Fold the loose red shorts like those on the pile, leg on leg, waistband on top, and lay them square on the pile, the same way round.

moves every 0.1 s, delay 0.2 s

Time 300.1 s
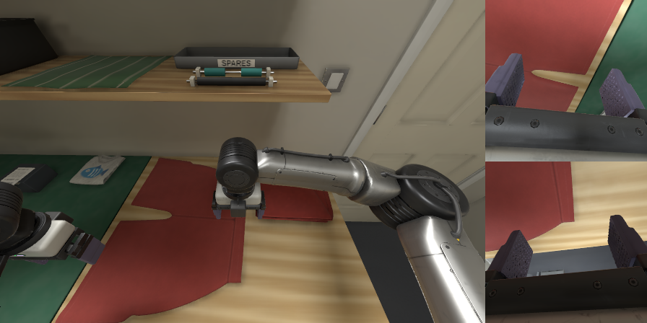C545 R495600304500600500600500499094e575567293 L405600280500600500400500501094e347567224 E500545

B500539445
B499544438
B496542440
B495535451
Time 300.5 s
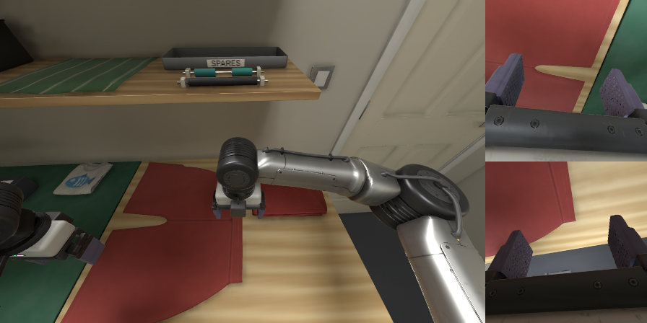C545 R498599301500600500600500497094e577565289 L407598279500600500400500503094e348565224 E500545

B496522468
hold
hold
hold
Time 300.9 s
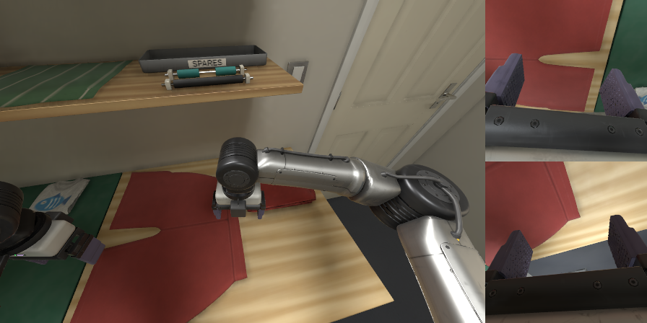C545 R496600302500600500600500498094e576566290 L405599278500600500400500502094e347566223 E500545

hold
hold
hold
hold
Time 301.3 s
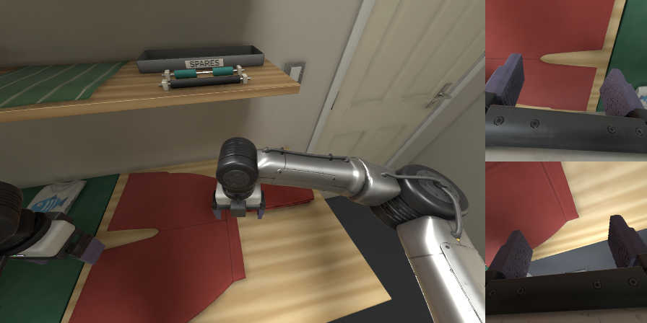C545 R496600302500600500600500499094e576566291 L406600278500600500400500501094e347567222 E500545

R500501502 L499501503
R499502504501499500500 L497502507501500500500
R498504508502498500500 L495504513502499500500
R497506512502498501496 L493507518502499500496
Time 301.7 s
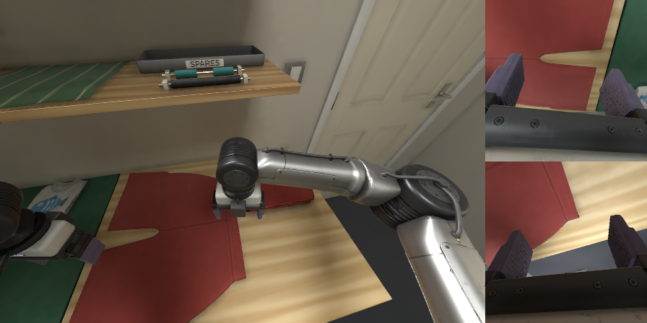C545 R496600302500600500600500499094e576566291 L406600278500600500400500501094e348567222 E500545

R495508516503497501500 L490509525503499500500
R494510520504496501493 L487511532504499501493
R493512524505495501500 L484514539506498501500
R493514528505494502492 L482516544507498501490
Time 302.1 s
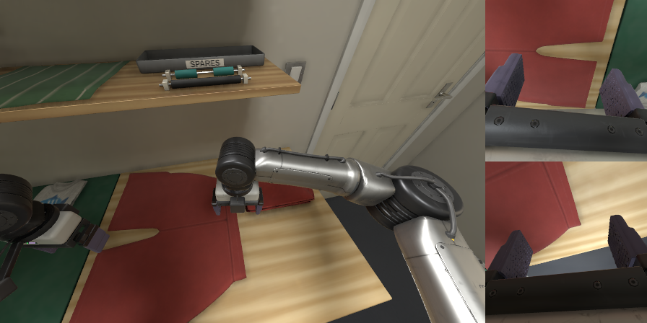C545 R495602307499600503600501502094e575567291 L403602286500600503400500500094e348567224 E500545

R493516530506493502500 L481518547507498500500
R492518531507493502497 L480519550507498501497e507498520
R491518532507493502500 L480519550508497501500
R491518532507493502496 L481518550509497501497
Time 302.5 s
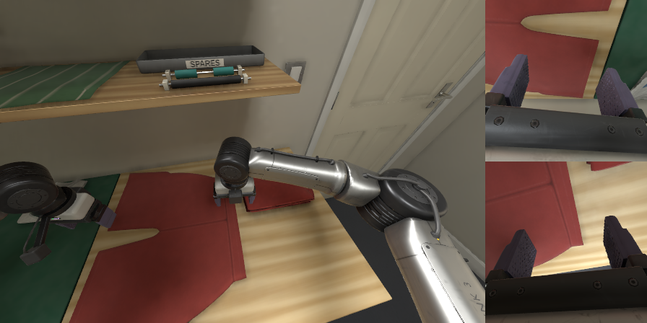C545 R492608318497599510599502511084e572571292 L396609303499599511400500497083e350568231 E500545

R492518530507493502500e492506502 L482519548508498501500
R492519529508493502497 L482519547508498501496
R492518528508493502500 L483518545508498501500
R491519527507493502497 L484518544508497501497
